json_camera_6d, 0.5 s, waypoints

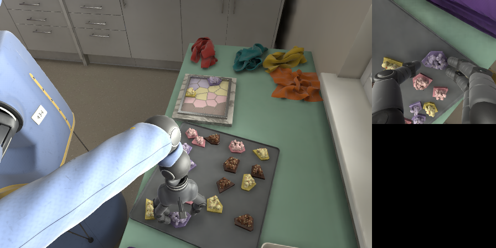R -19 276 831, 3 69 73, -99 12 -7, 62, tips 0 -43 177, 15 41 178, -15 41 178. Base. Camera 835, -3 -69 -73
{"arm": {"position": [-0.019, 0.276, 0.831], "rotation": [0.140, 0.717, -0.683, -0.990, 0.122, -0.074], "gripper": 0.062, "thumb": [0.000, -0.043, 0.177], "index": [0.015, 0.041, 0.178], "middle": [-0.015, 0.041, 0.178]}, "base": [0.000, 0.000, 0.000]}

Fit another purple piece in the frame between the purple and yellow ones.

{"arm": {"position": [-0.018, 0.279, 0.834], "rotation": [0.140, 0.717, -0.683, -0.990, 0.124, -0.073], "gripper": 0.037, "thumb": [0.000, -0.035, 0.176], "index": [0.015, 0.036, 0.178], "middle": [-0.015, 0.035, 0.177]}, "base": [0.000, 0.000, 0.000]}
